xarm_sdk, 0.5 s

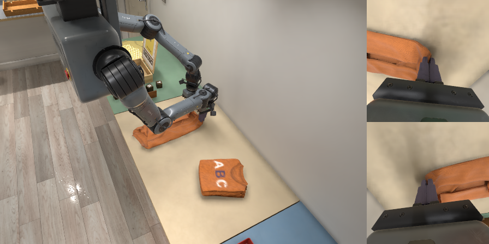R 512 -80 860, -7 9 -99, -100 1 7, 4. L 510 39 861, -8 -9 -99, 100 0 -8, 5. Base. Camera -150 -871 1861, 40 58 -71, 85 -52 5
right.set_servo_cartesian([512.2, -79.8, 860.0, 175.7, 5.0, -90.7])
right.set_gripper_position(32)
left.set_servo_cartesian([509.9, 39.0, 860.6, -175.6, 5.0, 90.3])
left.set_gripper_position(48)
base.move(0.0, 0.0, 0.0)

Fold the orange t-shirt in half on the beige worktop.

right.set_servo_cartesian([512.2, -79.7, 861.5, 175.7, 5.0, -90.7])
right.set_gripper_position(0)
left.set_servo_cartesian([508.3, 39.0, 861.5, -175.8, 5.3, 90.3])
left.set_gripper_position(64)
base.move(0.0, -0.1, 0.0)
